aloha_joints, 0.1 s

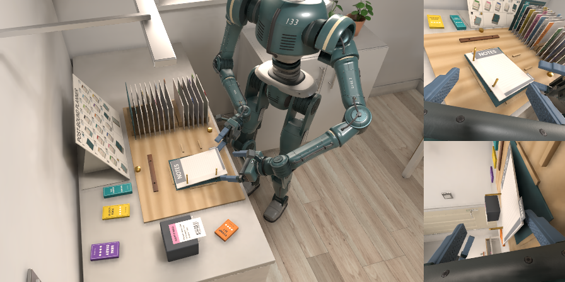R joints 8 11 -63 86 -74 -54 -4, 454 0 79, 98 10 -15, -13 -20 -97, 96. L joints 56 46 -80 72 143 -43 93, 548 146 149, 24 -85 -46, -95 -30 7, 110. Torso joints 491. Base. Camera 1266 677 1199, -53 -46 -72, -67 74 2
[0.976, 0.794, -1.394, 1.255, 2.497, -0.747, 1.621, 1.00, 0.144, 0.201, -1.101, 1.500, -1.294, -0.940, -0.075, 0.87, 0.491, 0.000, 0.000, 0.000]

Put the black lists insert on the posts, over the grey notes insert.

[0.976, 0.794, -1.394, 1.255, 2.497, -0.747, 1.621, 1.00, 0.189, 0.226, -1.170, 1.506, -1.249, -0.995, -0.057, 0.87, 0.491, 0.000, 0.000, 0.000]
